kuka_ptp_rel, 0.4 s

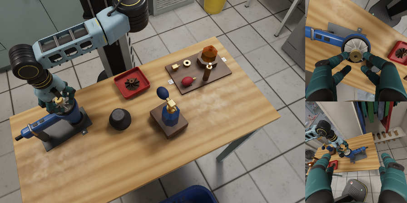R joints -6 61 42 132 100 -82 105, 415 -281 411, 58 56 -60, 44 -83 -34, 112, tips 19 -66 131, 19 66 131, -19 66 131, -19 -66 131. L joints 85 9 -89 68 -95 88 -154, 524 0 191, 0 0 -100, -83 56 0, 32, tips 19 23 130, 19 -24 131, -19 -20 130, -19 19 130. Torso joints 821. Base. Camera 833 353 824, -46 -6 -89, -7 100 -4

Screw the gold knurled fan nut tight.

L: PTP_REL {A1 -0.54, A2 2.20, A3 0.62, A4 4.74, A5 -0.75, A6 0.68, A7 40.63}
L: GRIP(31.0)
L: SET_thumb({thumb_x 0.0, thumb_y 0.3, thumb_z 1.1})
L: SET_middle({middle_x 0.0, middle_y -1.7, middle_z 0.6})
L: SET_ring({ring_x 0.0, ring_y 1.0, ring_z -0.1})
